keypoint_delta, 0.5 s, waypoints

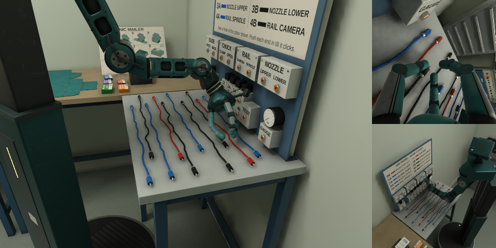R 148 394 709, 19 64 -74, -76 -38 -52, 26, tips 0 -22 152, 18 11 152, -18 11 153. Base. Camera 444, 1 46 89, 100 -2 0

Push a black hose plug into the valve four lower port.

R488521499505502503499499497t500500500i500500500m500500500 B500500500
